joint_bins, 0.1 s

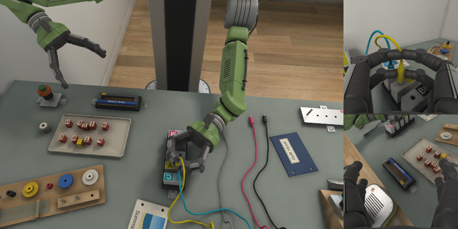R joints 64 -46 88 56 115 -148 66, 362 -333 151, 54 62 -57, 65 -74 -18, 126, tips 18 -74 147, 18 74 147, -18 74 147, -18 -74 147. L joints -13 10 15 49 127 -42 -20, 662 -78 90, 70 -71 2, -71 -70 -1, 0, tips 19 6 129, 18 -3 129, -18 -10 128, -18 11 129. Torso joints 722. Base. Camera 859 -98 625, -55 3 -84, 7 100 -1

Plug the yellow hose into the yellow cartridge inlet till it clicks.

128 128 128 128 128 128 128 255 128 128 128 128 128 128 128 128 128 128 128 128 129 127 129 129 127 128 129 1 128 128 128 128 128 128 128 128 128 128 128 128 128 128 128 128
